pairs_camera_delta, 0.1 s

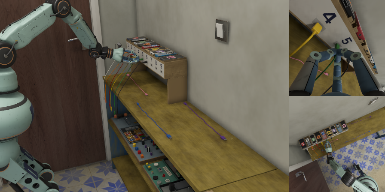R -44 -220 1947, 96 19 22, 24 -10 -97, 0, tips 0 -8 146, 5 3 146, -7 5 147. Base. Camera 1460, -5 -93 -37

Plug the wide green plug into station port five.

position x=+1 y=+1 z=+0 rotation rx=+0.2 ry=+0.2 rz=-0.1 thumb thumb_x=+0 thumb_y=-2 thumb_z=-2 index index_x=+2 index_y=+1 index_z=-2 middle middle_x=+0 middle_y=-1 middle_z=-3 | base forward=+0 left=+0 turn_left=+0.0
